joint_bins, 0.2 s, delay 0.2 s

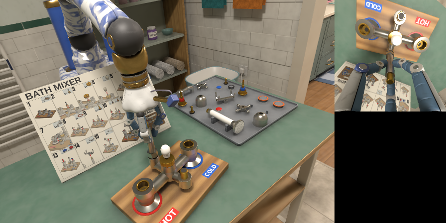R joints 12 51 15 67 -13 63 95, 647 -43 158, 1 0 -100, -4 -100 0, 13, tips 0 -15 146, 13 7 146, -11 9 146. Torso joints 594. Base. Camera 1072 -220 498, -74 43 -52, 56 82 -13

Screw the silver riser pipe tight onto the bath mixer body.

118 127 109 128 145 128 198 0 128 128 128 128 128 128 128 128 128 128 128 128 128
